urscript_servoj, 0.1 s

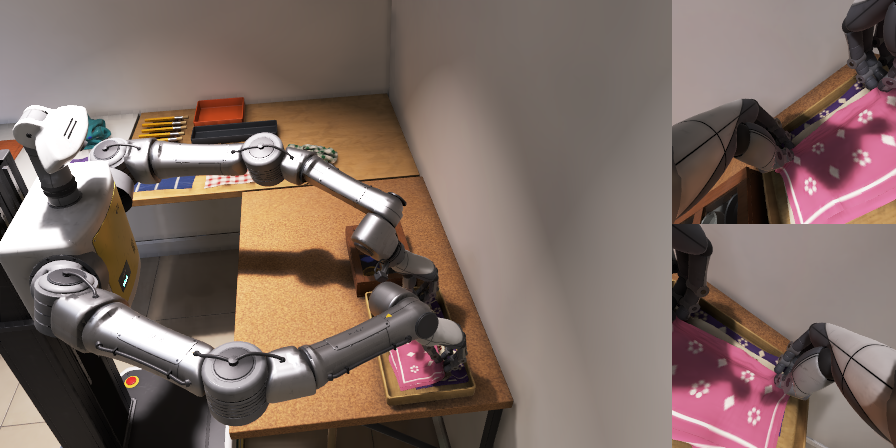R joints 76 53 -71 63 -109 53 -147, 815 -272 828, 2 0 -100, 100 -2 2, 0, tips 18 46 132, 25 61 134, 6 62 134, -11 59 131. L joints 97 12 -94 38 -100 54 -127, 808 -98 829, 2 0 -100, -100 2 -2, 0, tips 18 -47 133, 25 -60 135, 6 -58 134, -11 -54 131. Torso joints 575. Base. Camera 543 -986 1805, 6 78 -63, 99 -11 -4
servoj([1.3243, 0.9326, -1.2337, 1.1020, -1.9059, 0.9280, -2.5702]) # right
rq_move(255) # right
set_thumb([0.018, 0.046, 0.132]) # right
set_index([0.025, 0.061, 0.134]) # right
set_middle([0.006, 0.062, 0.134]) # right
set_ring([-0.011, 0.059, 0.131]) # right
servoj([1.6901, 0.2123, -1.6403, 0.6576, -1.7391, 0.9418, -2.2153]) # left
rq_move(255) # left
set_thumb([0.018, -0.047, 0.133]) # left
set_index([0.025, -0.060, 0.135]) # left
set_middle([0.006, -0.058, 0.134]) # left
set_ring([-0.011, -0.054, 0.131]) # left
set_torso([0.575])
set_base([0.000, 0.000, 0.0000])

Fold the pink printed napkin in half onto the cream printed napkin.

servoj([1.3302, 0.9585, -1.2346, 1.1489, -1.9091, 0.9446, -2.5463]) # right
set_thumb([0.018, 0.049, 0.131]) # right
set_index([0.024, 0.058, 0.133]) # right
set_middle([0.006, 0.061, 0.134]) # right
servoj([1.7091, 0.2379, -1.6455, 0.7161, -1.7441, 0.9571, -2.1793]) # left
set_thumb([0.018, -0.053, 0.131]) # left
set_index([0.024, -0.054, 0.133]) # left
set_middle([0.006, -0.056, 0.134]) # left
set_base([0.000, 0.000, -0.0002])
